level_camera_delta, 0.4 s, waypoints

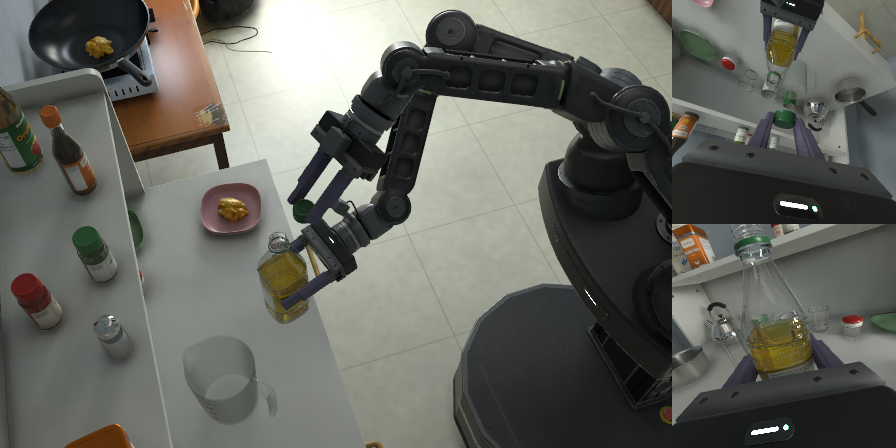R -126 1150 668, -81 17 -55, -56 0 83, 72. L -61 908 670, -57 69 -44, 61 0 -79, 35. Camera 2048, -1 82 57, 100 1 0

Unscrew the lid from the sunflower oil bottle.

R484488497506502504495 L501500500500500500465
